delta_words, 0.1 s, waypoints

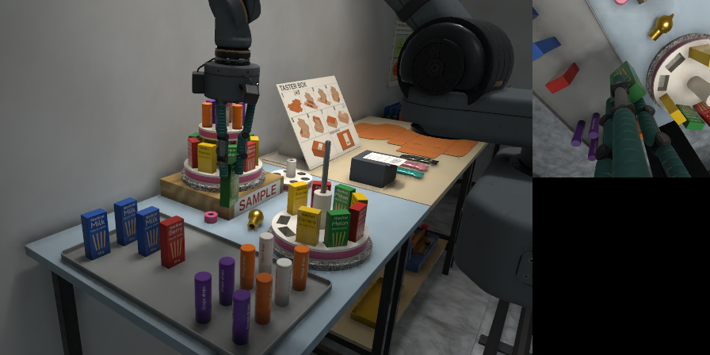R -63 266 777, -2 100 1, 37 0 93, 26. Base. Camera 447, 1 34 94, 100 -4 0

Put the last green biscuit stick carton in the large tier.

R right 70 down 16 away 33 ccw 4 tipright 1 close 4 B500500500
